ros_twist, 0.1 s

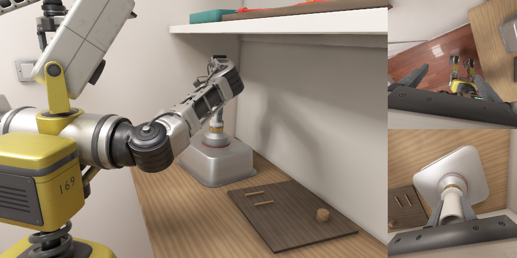R 579 -271 1076, 0 0 -100, 84 54 0, 38. L 333 228 1318, 0 0 -100, 0 -100 0, 110. Base. Camera -468 -459 1388, 91 25 -33, 26 -96 1

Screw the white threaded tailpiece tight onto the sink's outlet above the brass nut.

right_twist: {linear: {x: 0.000, y: 0.000, z: 0.000}, angular: {x: 0.00, y: 0.00, z: -2.07}}
right_gripper: {position: 0.031}
left_twist: {linear: {x: 0.000, y: 0.000, z: 0.000}, angular: {x: 0.00, y: 0.00, z: 0.00}}
left_gripper: {position: 0.110}
cmd_vel: {linear: {x: 0.000, y: 0.000}, angular: {z: 0.00}}
